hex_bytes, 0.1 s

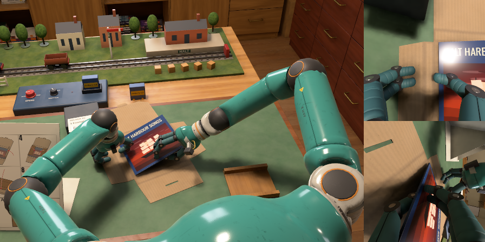R -74 883 874, -81 59 -7, -59 -80 6, 0, tips 0 -7 144, 12 7 145, -12 11 146. L -225 912 902, -4 93 37, 90 -13 41, 31, tips 0 25 129, 12 -24 130, -12 -23 130. Base. Camera 920, 0 65 76, 100 0 0

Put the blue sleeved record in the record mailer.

7FD7DD827800800800FFF8008008008008008008008008008057FC80C800800800BE08008008008008008008007FF80D800800800
